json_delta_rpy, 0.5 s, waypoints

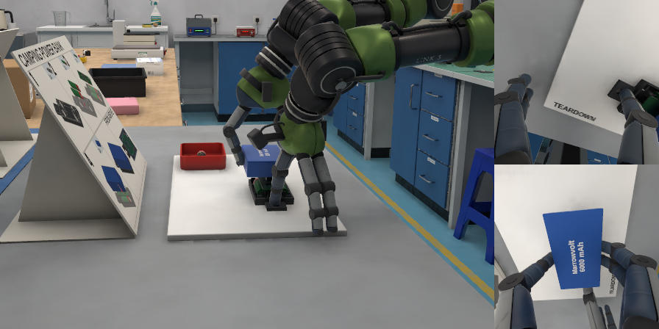R 454 116 894, 1 0 -100, -99 -15 -1, 58, tips 0 -37 144, 12 38 146, -12 38 146. L 397 259 850, -1 3 -100, 47 -88 -3, 126, tips 0 76 145, 12 -74 147, -12 -74 147. Base. Camera 431 1154 1149, 5 -97 -25, -100 -5 1

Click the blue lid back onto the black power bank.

{"right": {"position": {"x": -14.1, "y": 10.4, "z": -15.8}, "rotation": {"roll": -0.1, "pitch": 0.3, "yaw": 0.5}, "grip": 0.35, "thumb": {"thumb_x": 0.0, "thumb_y": 24.8, "thumb_z": -6.5}, "index": {"index_x": 0.0, "index_y": -20.4, "index_z": -3.9}, "middle": {"middle_x": 0.0, "middle_y": -21.3, "middle_z": -4.0}}, "left": {"position": {"x": -3.0, "y": 1.0, "z": -9.8}, "rotation": {"roll": 2.7, "pitch": 2.0, "yaw": 0.2}, "grip": 0.93, "thumb": {"thumb_x": 0.0, "thumb_y": -7.5, "thumb_z": 2.6}}, "base": {"forward": -0.3, "left": 0.2, "turn_left": 0.0}}
